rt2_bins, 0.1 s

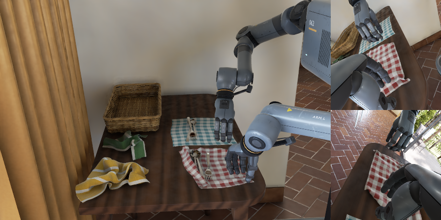R 411 -27 58, 1 0 -100, 26 97 0, 29, tips 17 24 124, 26 70 125, 6 69 125, -15 70 121. L 406 214 55, 0 -1 -100, -25 97 -1, 30, tips 17 -23 124, 26 -69 124, 6 -70 124, -15 -70 121. Base. Camera 647 1064 648, -1 -92 -40, -100 3 -4

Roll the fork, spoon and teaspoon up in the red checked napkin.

0 139 121 131 128 128 126 178 128 128 128 128 128 128 128 128 128 128 128 128 137 134 132 128 128 130 176 128 128 128 128 128 128 128 128 128 128 128 128 128 128 128
